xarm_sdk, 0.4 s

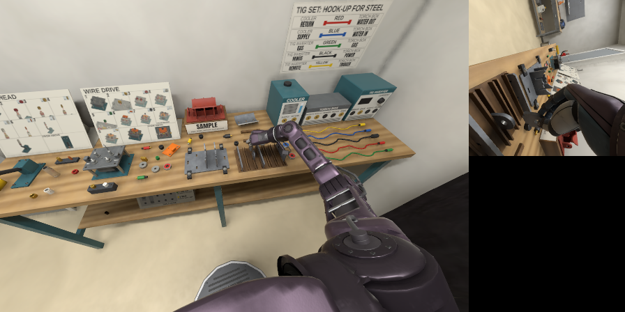R 581 -275 111, 59 2 -81, 13 98 12, 1, tips 12 31 104, 20 45 105, 5 45 105, -8 34 48, -18 34 43. Base. Head -19 50. Camera 124 -28 637, 61 -21 -77, -33 -94 0
arm.set_servo_cartesian([581.0, -274.6, 110.8, 171.5, 35.3, 167.8])
arm.set_gripper_position(14)
arm.move_thumb(12.3, 31.5, 104.0)
arm.move_index(20.3, 45.3, 105.4)
arm.move_middle(5.1, 45.4, 105.0)
arm.move_ring(-8.0, 34.4, 47.7)
arm.move_little(-18.0, 34.4, 42.8)
base.move(0.0, 0.0, 0.0)
head.move(-19.1, 50.1)

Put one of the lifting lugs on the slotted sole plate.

arm.set_servo_cartesian([607.0, -180.2, 108.2, 163.6, 35.2, 164.7])
arm.set_gripper_position(0)
arm.move_thumb(13.6, 44.8, 98.8)
arm.move_index(18.4, 37.9, 102.4)
arm.move_middle(4.3, 39.2, 101.4)
arm.move_ring(-9.0, 35.5, 46.6)
arm.move_little(-17.8, 34.7, 42.6)
